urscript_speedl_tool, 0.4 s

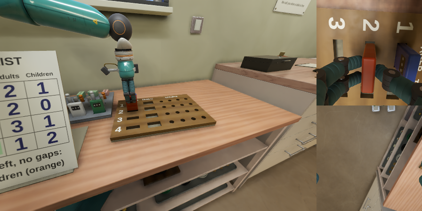R 284 -234 -82, 0 100 0, -70 0 72, 126, tips 0 -75 146, 12 74 147, -12 74 147. L -113 197 395, 1 100 0, -22 0 98, 11, tips 0 13 145, 12 -14 146, -12 -14 146. Base. Head 46 30. Camera 1060, 0 51 86, 100 0 0

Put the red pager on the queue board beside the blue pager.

speedl(in_tool([0.000, 0.000, 0.000, 0.00, 0.00, 0.00]), a=5) # right
rq_move(0) # right
set_thumb([0.000, 0.000, 0.000]) # right
set_index([0.000, 0.000, 0.000]) # right
set_middle([0.000, 0.000, 0.000]) # right
speedl(in_tool([0.000, 0.000, 0.022, 0.00, 0.00, -0.02]), a=5) # left
rq_move(255) # left
set_thumb([0.000, 0.000, 0.000]) # left
set_index([0.000, 0.000, 0.000]) # left
set_middle([0.000, 0.000, 0.000]) # left
set_base([0.000, 0.000, 0.000])
set_head([0.00, 0.00])
